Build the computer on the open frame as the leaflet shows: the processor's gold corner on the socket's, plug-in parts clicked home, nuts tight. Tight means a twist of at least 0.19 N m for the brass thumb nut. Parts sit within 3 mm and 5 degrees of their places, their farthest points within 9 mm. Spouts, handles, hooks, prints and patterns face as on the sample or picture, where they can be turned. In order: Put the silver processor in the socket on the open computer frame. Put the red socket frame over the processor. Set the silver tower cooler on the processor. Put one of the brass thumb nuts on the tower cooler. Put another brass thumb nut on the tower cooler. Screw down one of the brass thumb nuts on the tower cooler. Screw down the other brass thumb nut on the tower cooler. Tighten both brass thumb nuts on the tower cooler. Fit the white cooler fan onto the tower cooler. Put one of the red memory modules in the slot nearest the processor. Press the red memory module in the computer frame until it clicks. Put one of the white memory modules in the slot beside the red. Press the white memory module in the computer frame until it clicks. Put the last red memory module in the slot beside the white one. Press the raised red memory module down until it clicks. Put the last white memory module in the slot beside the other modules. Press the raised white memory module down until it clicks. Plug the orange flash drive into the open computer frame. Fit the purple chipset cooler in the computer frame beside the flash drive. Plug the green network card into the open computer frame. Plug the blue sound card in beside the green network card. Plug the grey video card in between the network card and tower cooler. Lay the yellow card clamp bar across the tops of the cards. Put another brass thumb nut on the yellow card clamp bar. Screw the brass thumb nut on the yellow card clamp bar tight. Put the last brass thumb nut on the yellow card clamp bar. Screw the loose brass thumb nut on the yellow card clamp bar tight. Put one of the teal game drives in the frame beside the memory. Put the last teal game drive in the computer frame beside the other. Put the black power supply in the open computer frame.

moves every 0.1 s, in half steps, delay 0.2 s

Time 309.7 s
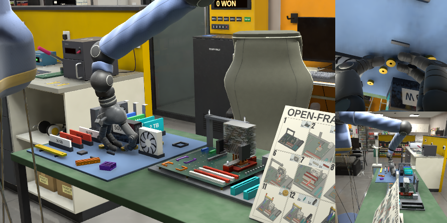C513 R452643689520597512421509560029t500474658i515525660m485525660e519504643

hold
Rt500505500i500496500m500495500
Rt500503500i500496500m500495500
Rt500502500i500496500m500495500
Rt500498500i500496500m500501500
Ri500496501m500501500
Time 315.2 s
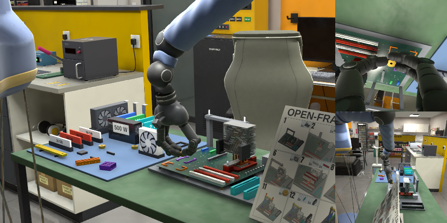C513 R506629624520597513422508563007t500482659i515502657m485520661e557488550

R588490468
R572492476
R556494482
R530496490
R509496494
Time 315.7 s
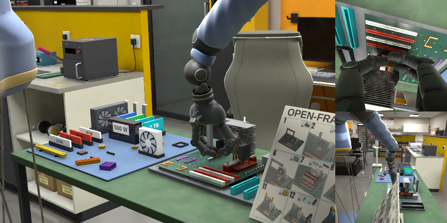C513 R533627615520597513422508563007t500482659i515502657m485520661e554485519

hold
hold
R497504498
R498510496
R500512497
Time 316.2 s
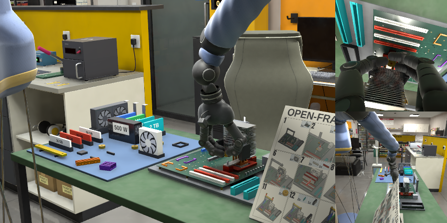C513 R535627614521597513423508563007t500482659i515502657m485520661e553485518

R500508500
R499504502
R499502502
R499500502
R499500502
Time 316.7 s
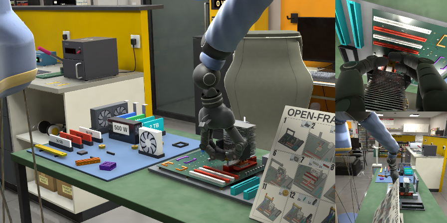C513 R536630614521597513423508563007t500482659i515502657m485520661e554485519

R499500502
R498502499
R498502499
R497502500t500505497i500501500m500492496
Rt500502499i500501500m500497499
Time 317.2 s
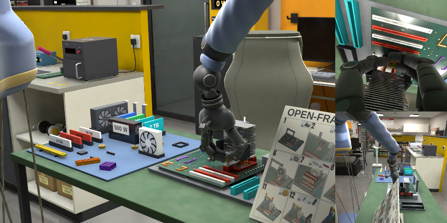C513 R536631614521597513423508563007t500482659i515502657m485520661e554486520

Rt500499500m500501500
R498498499t500498500i500502500m500503500
Rt500496500i500503500m500504500
Rt500495500i500505500m500505500
Rt500490500i500518502m500510500
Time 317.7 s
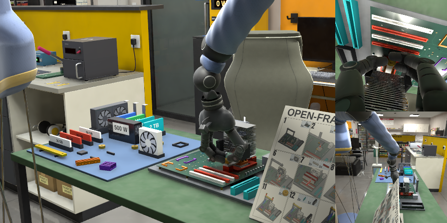C513 R536632614521597513423508563009t500480659i515504657m485521661e554486520

Rt500491499i500518502m500510499
Rt500493499i500514502m500508499
Rm500505499
Ri500503501m500497500
Rt500504501
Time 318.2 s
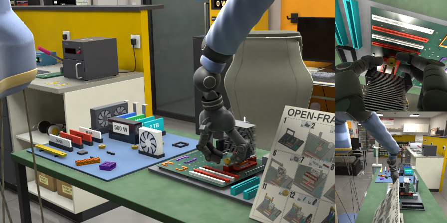C513 R536632614521597513423508563035t500470658i515523659m485532660e554486520

Rt500505501
Rm500495500
Rt500501499i500499500m500499500
Rt500503498i500497499m500498499
Rt500506497i500495498m500496498
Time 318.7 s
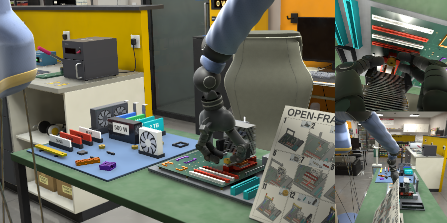C513 R536632614521597513423508563030t500473659i515524660m485527660e554486520

Rt500507497i500495498m500495498
hold
R496492499t500503500m500497500
R495490496t500500501i500501500m500499500
R494486495t500498502i500502501m500500501
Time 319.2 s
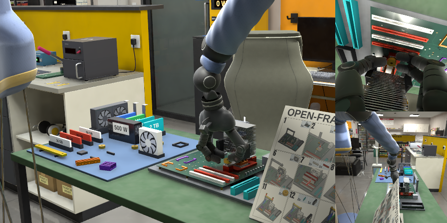C513 R536631614521597513423508563019t500479656i515519658m485523658e554486520

R492482494t500494502i500506502m500503502
R490476493t500495502i500505502
R492476494m500502501
R495484496
R497492498
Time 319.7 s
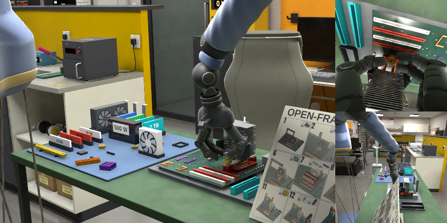C513 R535628613521597513422508563026t500475658i515523660m485524660e553485518

hold
hold
R472498511500494500500
R443500523500488500500
R420500535499482502500
R405502542498478503500t500499500e515508578
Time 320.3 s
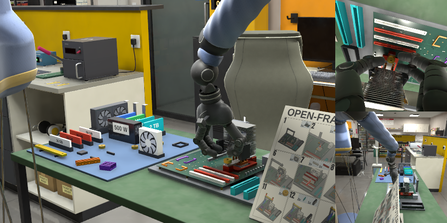C513 R531627615520597513421508560028t500474659i515524660m485525660e554486521

R398502544498474503500e512506591
R396500547498472503500
R397500549496470505500
R399500550494468505500
R401498554494466505500e496514614
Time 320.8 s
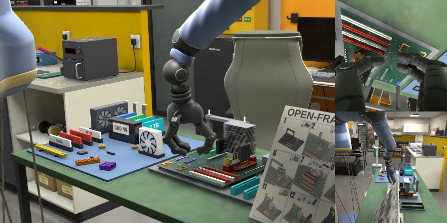C513 R507628626515598515409507542028t500474659i515524660m485525660e557489546

R402498555495466504500e492510616
R403496561495464504500e487508619
R405496562494464505500e478506621
R407494566492464504500
R409492567493464502500
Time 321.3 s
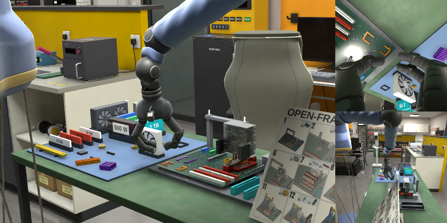C513 R481628641507599514401505511028t500473659i515524660m485525660e554492580

R412494569493464502500
R414496573494464501500e456504617
R416500577494464501500e449502616
R419504580494466501500e444504610
R425510582494468501500e440508602
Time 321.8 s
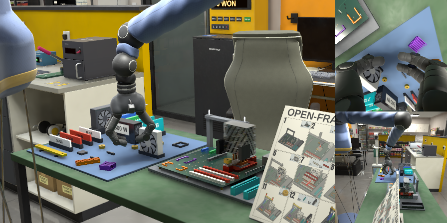C513 R460628658502600509402503481028t500473659i515524660m485525660e545493607

R432514586494468501500
R439518589496470499500
R445524591496472499500
R450524588496476499500
R458522581498480499500e441510563
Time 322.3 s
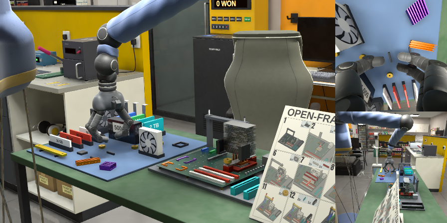C513 R441632683500600503413501451028t500473659i515524660m485525660e524496640

R465518564500484500500
R474514545500488500500
R485506524
hold
R498496499503500500500
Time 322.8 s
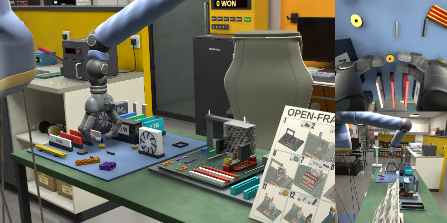C513 R432637700500600500421499438028t500473659i515524660m485525660e513498652

hold
hold
R498512499
R498524499
R497526498
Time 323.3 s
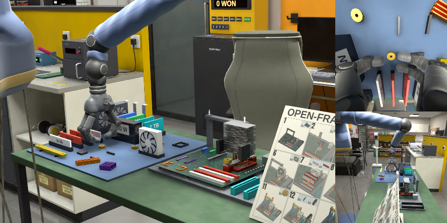C513 R432638701500600501422500438028t500473659i515524660m485525660e512499652

R498516499
R498510499
R498506499
hold
hold
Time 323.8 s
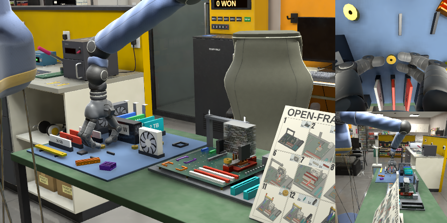C513 R432643701500600501422500438028t500473659i515524660m485525660e511502652

Rt500505500i500496500m500496500
Ri500495500m500495500
Rt500505500i500495500m500495500
Rt500503500i500495500m500495500
Rt500503500i500495500m500495500
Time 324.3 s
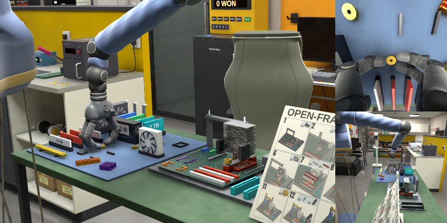C513 R432644701500600501422500438020t500478659i515520660m485520660e511502652

Rt500503500i500495500m500495500
Rt500498500i500499500m500495500
Ri500501500m500495500
Rt500501499i500499499m500500499
Rt500505498i500497499m500500499
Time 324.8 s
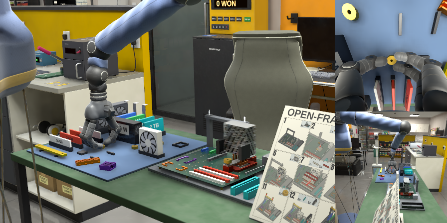C513 R432643701500600501422500438014t500478659i515517660m485514660e511502652

Rt500504499
R497494498
R497490498m500498499
R498486499t500503499i500496498
R497480500
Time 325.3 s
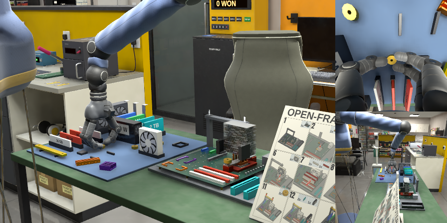C513 R432643701500600501422500438012t500480658i515516661m485515660e511502652

R497476500i500495498m500497499
R497474498e506482499
R498480499
hold
hold
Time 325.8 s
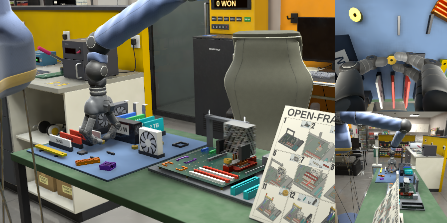C513 R432638701500600501422500438012t500481658i515516661m485514660e512499652

hold
R505470496500494500500
R516442492500486500500
R542424484500480500500
R568426475500474500500i500495497e554438450
R589438471500468500500t500504498e562440436
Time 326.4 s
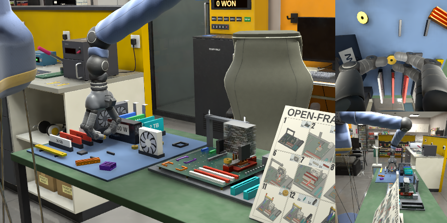C513 R434631700499600501426500433012t500481658i515516661m485514660e517492648

R595452468498466499500i500494497m500497498e562454429
R604462467498464499500m500496498e562458422
R604468467498464499500e562462416
R605470468500462500500e557466413
R601472467498460499500e550472418
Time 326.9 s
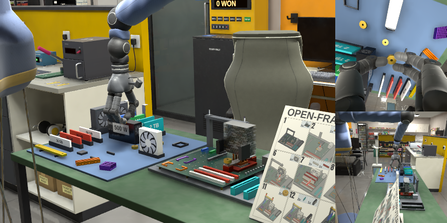C513 R456618693500600501446501416012t500481658i515516661m485514660e530480634

R600472469498460499500e544476420
R602470473498460499500e541474421
R600478472498460499500e535480426
R598472475501460498500e532480422
R596478474501460498500e532506419
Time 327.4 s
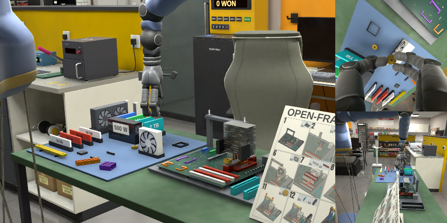C513 R484612685499600500480500402012t500481658i515516661m485514660e543472611

R599476473498460499500e532516417
R599474473498462499500e524500431
R597480470501460498500e519490434
R596474464501460498500
R594480453500460497500
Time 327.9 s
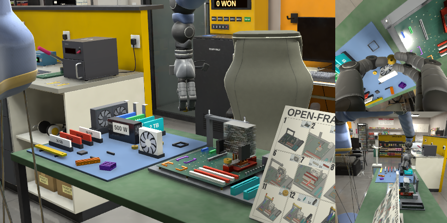C513 R511606678499600500516500401012t500481658i515516661m485514660e551471591

R593478444501460498500e517510413
R587480432500460500500e517522403
R582482419498462499500
R574484413500464497500
R564498410501466498500
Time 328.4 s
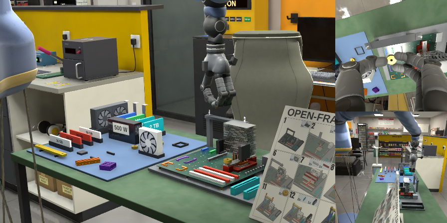C513 R539600663499600500553501415012t500481658i515516661m485514660e557471562

R558516408498468499500
R548546418498470499500
R537572436498474499500
R525588456500484500500t500504499i500493496e499520487
R513586475
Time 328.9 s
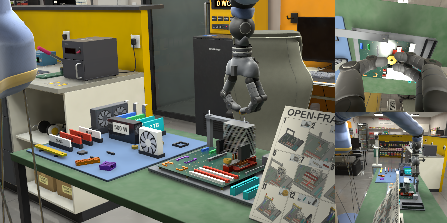C513 R554604642500600500574500433012t500481658i515516661m485514660e557475543

R504572488501500498500
R499554494
R497528498
Re498518499
Rt500504499i500494496m500497498
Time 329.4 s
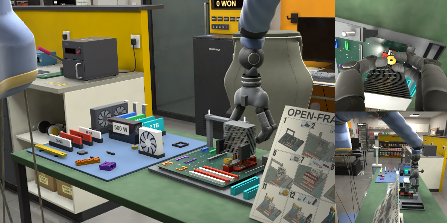C513 R558626635500600500578500438012t500480659i515516661m485514660e557480545

Rt500503499i500495496m500498498
Ri500495497m500498499
R498498499
R497506500
R497512500501500498500
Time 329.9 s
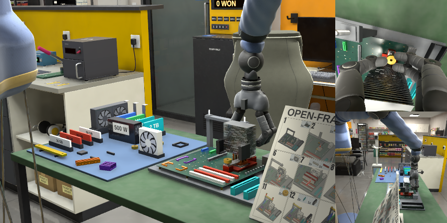C513 R558626635500600500578500438012t500480659i515516660m485514660e557482544

R496512499
R497510498
R498508499e499516504
R498510499e500518507
R497510498e500514507
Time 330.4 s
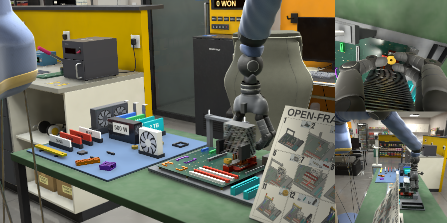C513 R558630636500600501578500438012t500480659i515516660m485514660e557483545

R496508499
Ri500494497
Rt500504499m500497499
hold
hold
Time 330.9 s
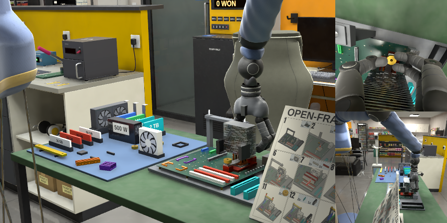C513 R558631636501600501578500438012t500481658i515516660m485514659e557485545

R495500496
R495494496
R497486498
R497476498
R496480499
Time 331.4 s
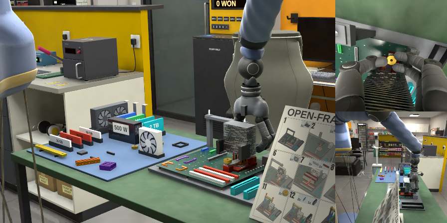C513 R558631636501600501578500438012t500481658i515516660m485514660e557484545

Rt500502500
R497494500
Ri500495497
Rt500504498
hold
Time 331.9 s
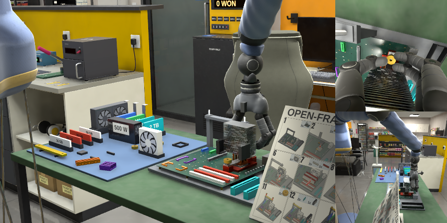C513 R558628636501600501578500438012t500480660i515514659m485514660e557484544

hold
hold
hold
R499500494
R500504493t500505497i500497499
R499504494
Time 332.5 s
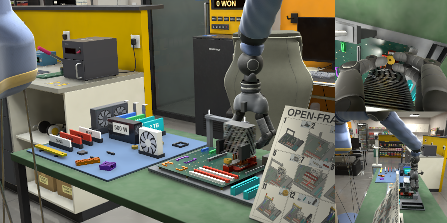C513 R558628636501600501578500438011t500480660i515514659m485513659e557484544

R498502499
R498504499
R498508499t500505497
R497510498m500497499
R497512498t500506498
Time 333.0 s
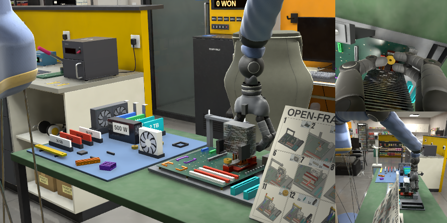C513 R558630635500600501578500438011t500480659i515514659m485514660e557484544

Rm500495498
Rt500505499i500495498m500494497
R499508494t500504499i500496498m500496498
Rt500503500i500496499m500499500
hold
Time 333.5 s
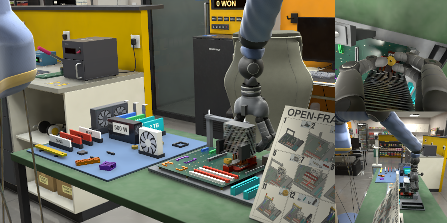C513 R558631636500600501578500438011t500480658i515515660m485513659e557485544

R499502492
R499498492
R498492493
R498486493
R496486495m500499499
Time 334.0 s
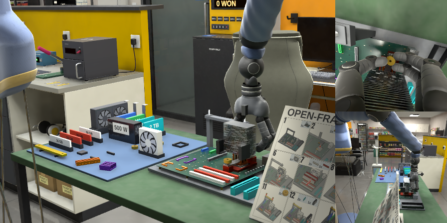C513 R558631635500600501578500438011t500480659i515514660m485513659e557485544

Rt500504498i500497498
hold
hold
R497496500m500498499
hold
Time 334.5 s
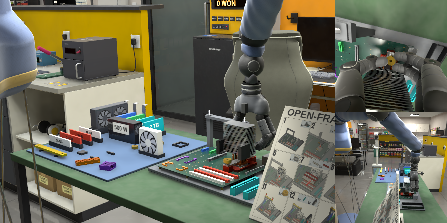C513 R558629635501600501578500438011t500481659i515515660m485513660e557484543

R497498500
R499502502
R498506503
hold
R496504499
R497508498
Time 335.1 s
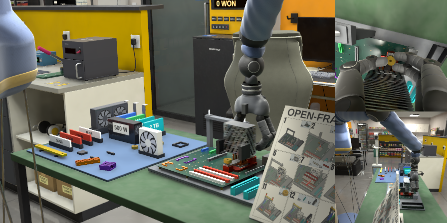C513 R559630635500600501578500438011t500481659i515515660m485513660e557485544

R497512498
R498514496
R500512497t500503499i500499500m500500501
Ri500500501m500500502
Ri500499501
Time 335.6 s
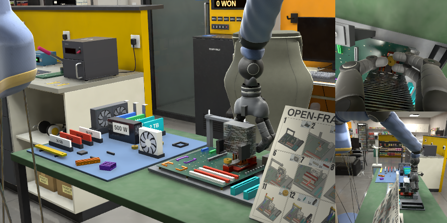C513 R558631636501600501578500438009t500481658i515513658m485512657e557485545

Rm500499502
hold
R498508499
R498504499
R497496498
R497488498
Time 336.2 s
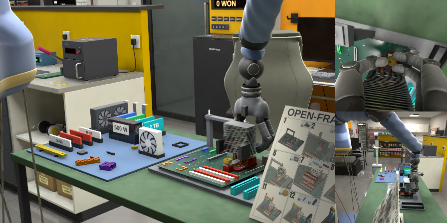C513 R558631636501600501578500438009t500481658i515513658m485513657e557485545

R497486498m500499500
Rm500498499
R496492499498500499500t500504498i500498499
Rm500497499
hold
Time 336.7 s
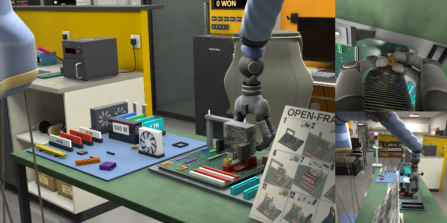C513 R558630636501600501578500438009t500481659i515513659m485513659e557485544

R497482498
R497454498
R497426500
R494404505t500503498m500498499e501474478
R484398518t500504498
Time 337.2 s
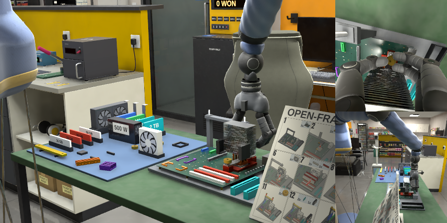C513 R558626635501600500578499438009t500481659i515513659m485513659e557484542

R473402537499498502500i500498499m500497499
R457432558
R443472577t500504497
R431506583
R425524579499498502500m500497498
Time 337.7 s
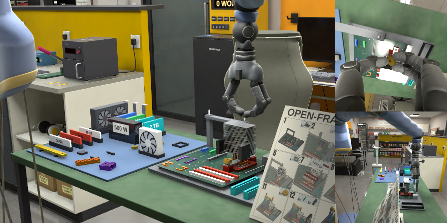C513 R553603643500600501579500439008t500481659i515513659m485513659e557478542

R417532566t500503498i500499500m500498499e498506590
R411536554e493510584
R409536550t500504498i500498499e490514582
R409538550503498500500t500503498e487522582
R411536556t500504498e483520587
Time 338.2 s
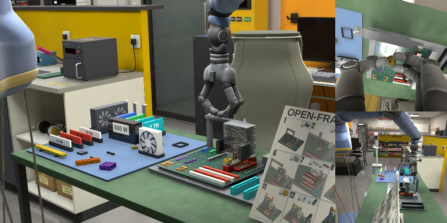C513 R534610662500600499579500439009t500481659i515513659m485512659e556479567

R413536558t500504497
R416536560m500497498
R419544557
R430556548500498500500
R446566537
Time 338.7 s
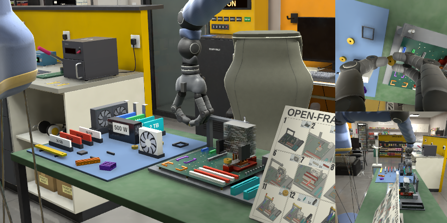C513 R510622679500600500580500440008t500481659i515513659m485512658e550486595

R466564522502500501500
R481556509e487530525
R493538500e493522510
R497514500e496510505
R498500499e501506496
